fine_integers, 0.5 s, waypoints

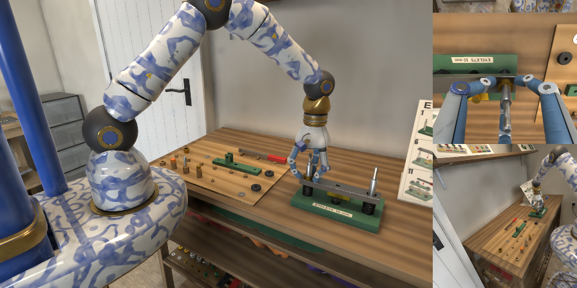R 507 -224 93, -3 0 -100, 30 95 -1, 37, tips 0 -26 147, 24 14 147, -23 13 146. Base. Camera -104 -559 464, 59 72 -38, 76 -65 -6
50712,-22407,9268,-4801,-30752,37,3739,0,-2598,14667,2371,1397,14698,-2306,1322,14638,0,0,0

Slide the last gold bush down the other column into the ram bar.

50650,-22355,11413,-4798,-30755,38,3926,0,-2673,14669,2384,1359,14699,-2400,1391,14638,1,3,2
